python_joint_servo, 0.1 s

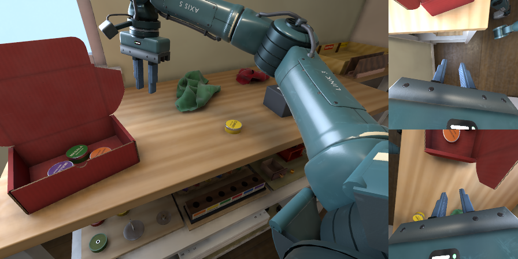R joints 109 38 -89 70 -76 102 -79, 549 -237 154, 5 11 -99, 91 41 9, 30. L joints 89 44 -60 76 -86 104 -82, 545 255 126, 8 -30 -95, -89 42 -21, 30. Torso joints 267. Base. Head -37 36. Camera 99 -53 351, 65 -49 -58, -60 -80 0
right.servo_j([1.906, 0.660, -1.545, 1.226, -1.329, 1.775, -1.381])
right.gripper.move(0.030)
left.servo_j([1.546, 0.763, -1.046, 1.321, -1.500, 1.824, -1.437])
left.gripper.move(0.030)
torso.move(0.267)
base.move(0.000, 0.000, 0.000)
head.move(-0.648, 0.621)

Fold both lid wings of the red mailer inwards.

right.servo_j([1.911, 0.595, -1.551, 1.071, -1.306, 1.803, -1.342])
left.servo_j([1.581, 0.676, -1.048, 1.186, -1.454, 1.825, -1.324])
torso.move(0.265)
